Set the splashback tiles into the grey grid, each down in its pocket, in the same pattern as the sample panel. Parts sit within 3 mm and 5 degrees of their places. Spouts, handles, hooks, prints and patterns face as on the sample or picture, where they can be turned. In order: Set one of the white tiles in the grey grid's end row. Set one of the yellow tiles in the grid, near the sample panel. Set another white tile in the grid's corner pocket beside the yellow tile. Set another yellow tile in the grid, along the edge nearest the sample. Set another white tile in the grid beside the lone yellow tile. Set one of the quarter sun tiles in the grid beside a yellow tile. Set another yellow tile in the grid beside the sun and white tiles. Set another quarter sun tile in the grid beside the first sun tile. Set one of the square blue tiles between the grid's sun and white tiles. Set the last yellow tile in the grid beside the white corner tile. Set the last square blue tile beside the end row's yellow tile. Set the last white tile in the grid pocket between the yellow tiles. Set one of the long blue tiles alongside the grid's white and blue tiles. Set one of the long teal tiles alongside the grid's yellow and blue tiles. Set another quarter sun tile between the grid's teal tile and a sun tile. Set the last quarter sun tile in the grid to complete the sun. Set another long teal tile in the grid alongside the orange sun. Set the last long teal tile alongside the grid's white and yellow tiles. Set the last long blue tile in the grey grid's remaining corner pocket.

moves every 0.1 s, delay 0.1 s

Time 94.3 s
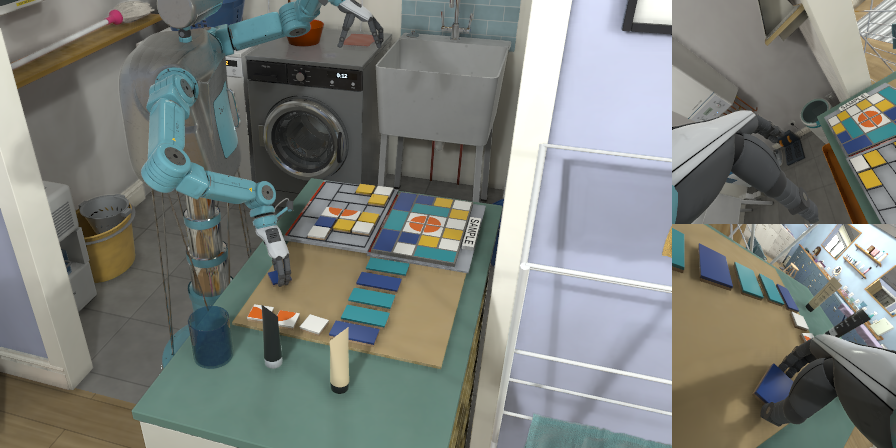C531 R461755621500600500535500406052t515512624i521578626m504579625e397670613 L520639755500600500400500505096t515512623i521394624m504394625e468633809

R507480520498494500500
R513483534498491500500t501517498i499489499m500493499
R518486546498489500500
R522492556498488499500e528529515
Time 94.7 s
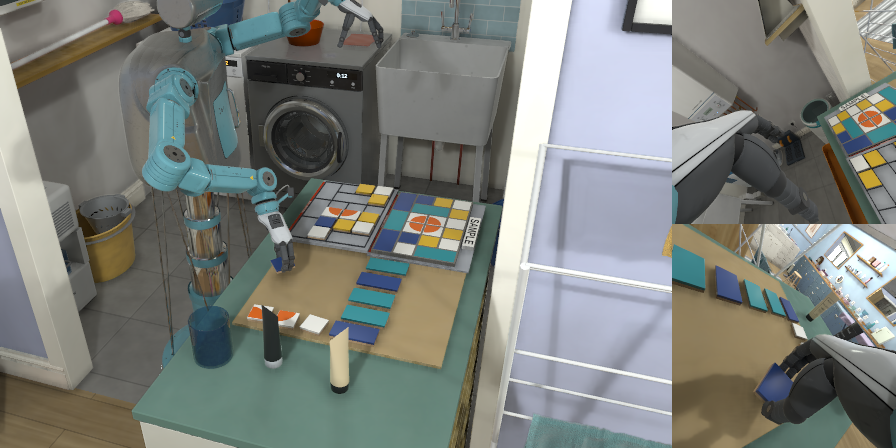C531 R464748629501600498542498409049t516515624i521578626m504578625e398670614 L520638755500600500400500505096t515512623i521394624m504394625e468633809

R524497562497487499500e535534521
R525500564497487499500e539536528
R525500565498488499500e539534532
R525500564498488499500e538530536
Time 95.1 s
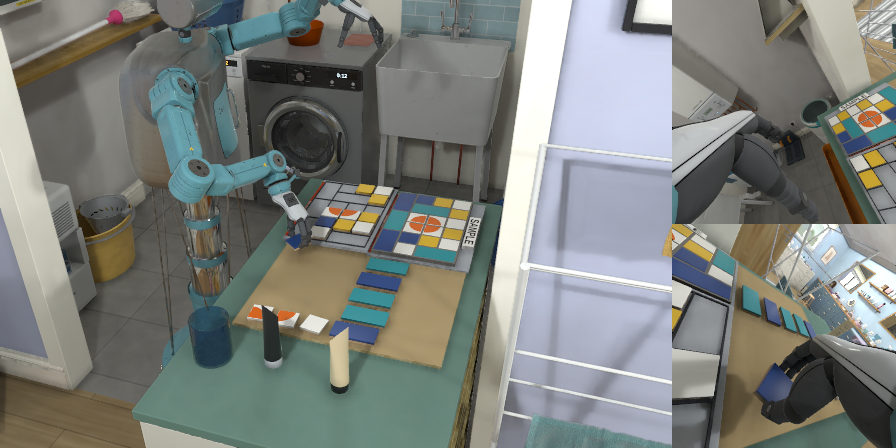C531 R474746653502600494557494418049t516514624i521578626m504578625e412684622 L520639755500600500400500505096t515512623i521394624m504394625e468633809

R524500565498487499500e537526540
R524500564498487498500e536521543
R525500564498488498500e535516545
R525500564498488498500e533512547
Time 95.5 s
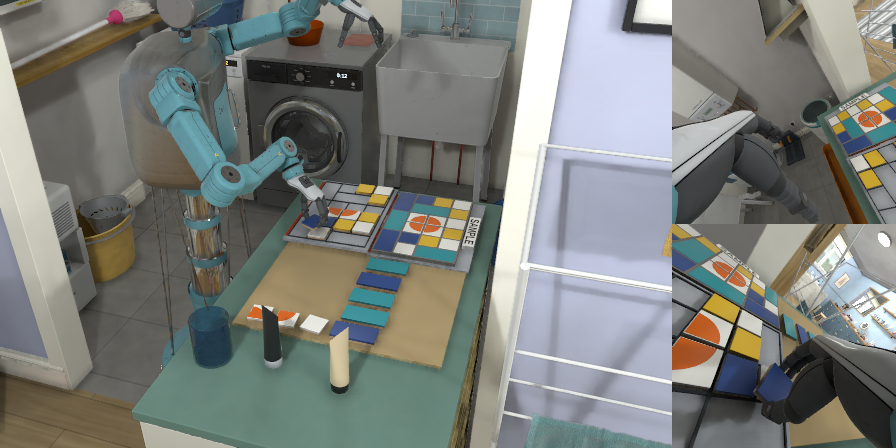C531 R485746680505600492571491430048t516514624i521578626m504578625e428695638 L520638755500600500400500505096t515512623i521394624m504394625e468633809

R524500564498487498500e530508548
R523500564499487498500t500517497i500490498e526505549
R524499564499487498500e524502550
R524499564499487498500e521499552
